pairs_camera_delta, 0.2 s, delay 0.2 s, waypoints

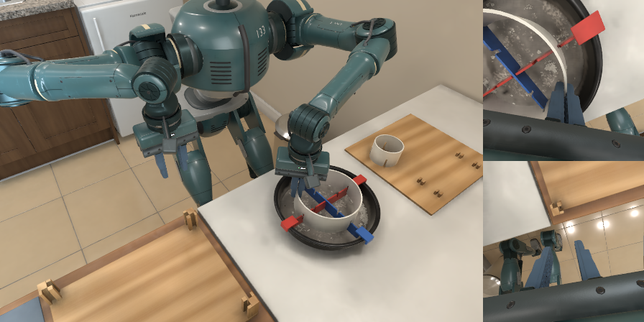R -144 14 692, 0 71 70, -86 35 -36, 34. L 132 73 779, 0 70 71, -98 -12 13, 2. Base. Camera 663, 1 -71 -70

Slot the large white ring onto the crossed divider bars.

R: position x=+0 y=+0 z=+0 rotation rx=-0.4 ry=+0.3 rz=-0.3 | L: position x=+0 y=+15 z=+14 rotation rx=-0.5 ry=-0.2 rz=+0.2 grip=-2 | base forward=+0 left=+0 turn_left=+0.0
